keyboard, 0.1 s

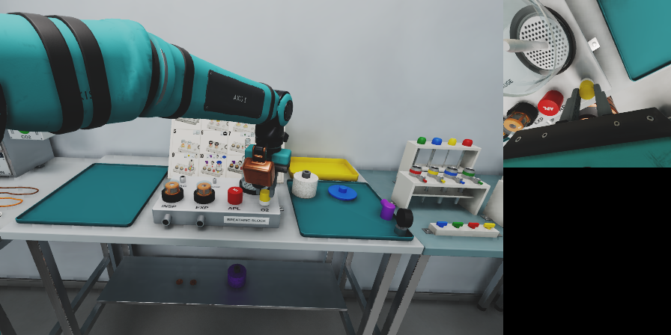R 52 342 604, 0 100 0, 95 0 -31, 26. Camera 436, 2 41 91, 100 -4 0

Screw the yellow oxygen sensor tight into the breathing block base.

> z12
